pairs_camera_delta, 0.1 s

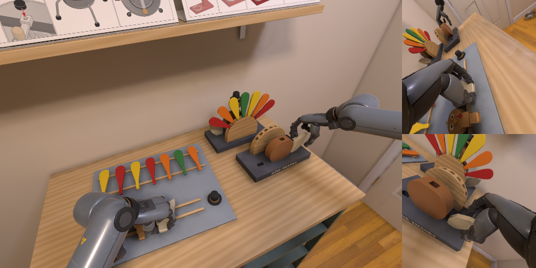R 386 18 747, -7 77 63, -48 -58 66, 41, tips 17 18 124, 26 76 125, 6 76 125, -13 40 66. L -112 270 564, 4 74 67, -83 40 -38, 8, tips 16 -29 123, 25 -63 124, 6 -44 70, -13 -41 62. Camera 592, -5 -76 -64

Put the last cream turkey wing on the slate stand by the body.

R: position x=+0 y=-18 z=-15 grip=+1 thumb thumb_x=+0 thumb_y=+0 thumb_z=+0 index index_x=+0 index_y=+0 index_z=+0 middle middle_x=+0 middle_y=+0 middle_z=+0 ring ring_x=+0 ring_y=+0 ring_z=+0 | L: position x=-1 y=-15 z=-13 rotation rx=+2.5 ry=+3.2 rz=+0.6 grip=-8 thumb thumb_x=+3 thumb_y=-15 thumb_z=-4 index index_x=-1 index_y=+15 index_z=-5 middle middle_x=+0 middle_y=+0 middle_z=-3 ring ring_x=+0 ring_y=+0 ring_z=-3
